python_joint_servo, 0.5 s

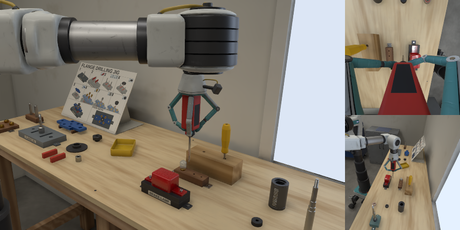R joints 93 47 -98 113 90 -84 -97, 544 -185 185, 0 0 -100, -96 29 0, 26, tips 0 -18 166, 18 10 166, -17 9 166. Torso joints 475. Base. Camera -68 -851 567, 60 74 -32, 78 -62 2
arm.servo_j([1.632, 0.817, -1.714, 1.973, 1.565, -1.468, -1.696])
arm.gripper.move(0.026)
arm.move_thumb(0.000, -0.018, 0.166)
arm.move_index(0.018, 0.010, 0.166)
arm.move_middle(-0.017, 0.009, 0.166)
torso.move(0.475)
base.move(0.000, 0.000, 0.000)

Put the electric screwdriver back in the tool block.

arm.servo_j([1.604, 0.471, -1.686, 1.457, 1.601, -1.475, -1.865])
arm.gripper.move(0.011)
arm.move_thumb(0.000, -0.005, 0.158)
arm.move_index(0.000, 0.000, 0.157)
arm.move_middle(-0.001, 0.000, 0.157)
torso.move(0.476)
